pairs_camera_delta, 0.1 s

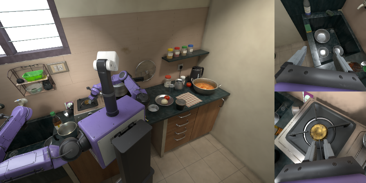R -482 105 1368, -47 61 64, 37 -52 77, 26. L -781 262 843, -61 65 45, 3 -55 83, 88. Base. Camera 974, -5 -83 -55

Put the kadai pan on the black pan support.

R: position x=+2 y=-5 z=-4 | base forward=+0 left=+0 turn_left=+0.0
